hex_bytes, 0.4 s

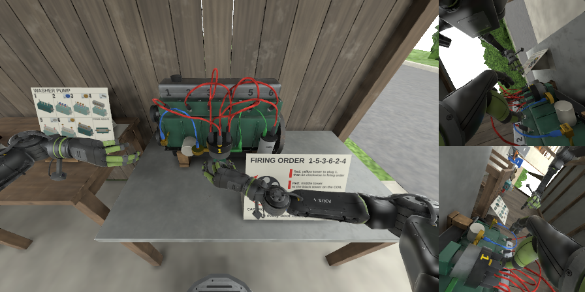R -4 402 355, -29 11 95, -96 -8 -28, 68, tips 15 5 124, 23 88 126, 6 88 125, -10 41 66, -22 40 59. L -296 333 355, 64 34 69, -75 6 66, 68, tips 15 -5 124, 24 -88 125, 7 -88 125, -10 -40 66, -22 -39 59. Base. Head 0 41. Camera 677, 0 66 75, 100 0 0

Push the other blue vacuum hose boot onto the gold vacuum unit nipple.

5A94FB5945D59427904A680080080080080080080080080080080080080B7F380C6745A67888688D78134A9800800800800800800800800800800800800800800800800800800800800
